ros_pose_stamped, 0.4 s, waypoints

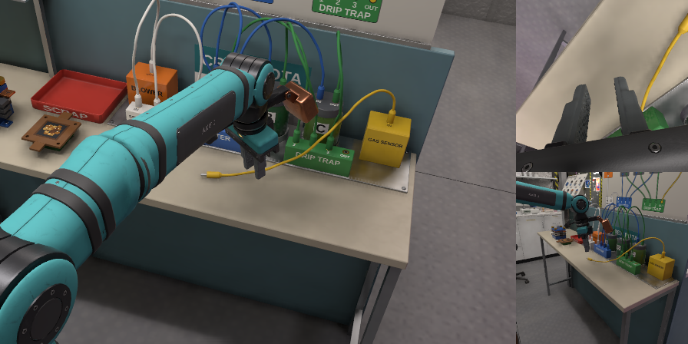R 718 0 130, 16 -7 -99, 41 91 0, 26. Camera -41 -331 860, 69 29 -67, 45 -89 7
pose: {position: {x: 0.7179, y: -0.0004, z: 0.1305}, orientation: {x: 0.212, y: 0.974, z: -0.017, w: 0.085}}
gripper: {position: 0.0263}

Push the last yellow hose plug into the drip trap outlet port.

pose: {position: {x: 0.7492, y: 0.0713, z: 0.0905}, orientation: {x: 0.429, y: 0.902, z: 0.020, w: -0.035}}
